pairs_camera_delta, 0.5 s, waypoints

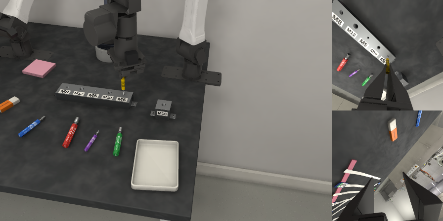R -541 -131 840, -11 98 -13, 68 -2 -73, 75. L -122 -100 848, -4 77 64, 90 -25 35, 8. Camera 585, 4 -75 -66

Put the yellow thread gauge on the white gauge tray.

R: position x=+0 y=+0 z=+0 | L: position x=+1 y=+0 z=-5 rotation rx=+1.6 ry=-33.5 rz=-27.8 grip=-8
